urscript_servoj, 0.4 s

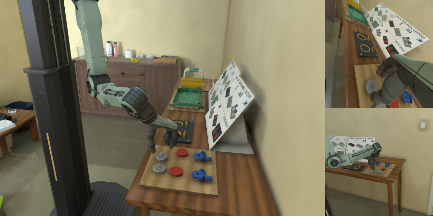R joints 50 5 97 38 -100 -82, 431 -221 866, 0 0 -100, 76 65 0, 60, tips 19 17 149, 31 95 150, 8 96 150, -14 48 80. Torso joints 745. Base. Camera 515 -1022 1363, -10 92 -38, 99 11 1
servoj([0.8651, 0.0919, 1.6995, 0.6610, -1.7509, -1.4384])
rq_move(123)
set_thumb([0.019, 0.017, 0.149])
set_index([0.031, 0.095, 0.150])
set_middle([0.008, 0.096, 0.150])
set_ring([-0.014, 0.048, 0.080])
set_torso([0.745])
set_base([0.000, 0.000, 0.0000])

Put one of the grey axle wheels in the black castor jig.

servoj([0.8657, 0.0897, 1.6688, 0.6587, -1.7248, -1.4593])
rq_move(124)
set_thumb([0.020, 0.017, 0.149])
set_middle([0.009, 0.096, 0.150])
set_ring([-0.014, 0.048, 0.079])
set_base([0.000, 0.000, 0.0002])
